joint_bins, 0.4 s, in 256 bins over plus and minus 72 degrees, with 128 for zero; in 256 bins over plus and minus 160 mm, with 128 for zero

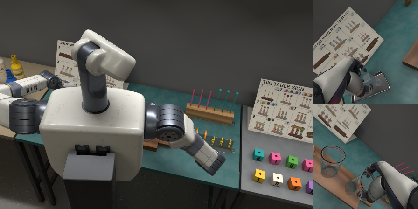R joints 8 38 -41 128 2 -85 58, 422 -172 150, 0 0 -100, 99 -12 0, 51, tips 16 10 125, 24 76 125, 6 77 125, -10 43 56, -22 41 51. L joints 54 49 -78 82 68 -35 2, 603 244 114, 0 0 -100, -84 55 0, 27, tips 15 -18 124, 15 -76 126, 6 -43 75, -10 -40 66, -21 -39 59. Torso joints 872. Base. Camera -574 -132 1281, 70 -5 -71, 0 -100 7

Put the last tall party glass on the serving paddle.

128 128 128 128 128 128 128 97 128 121 129 128 133 129 128 131 129 128 128 128 128 128 128 128 128 128 128 128 128 128 56 128 123 128 128 133 128 128 128 128 128 128 128 128 128 128 128 128 128 128
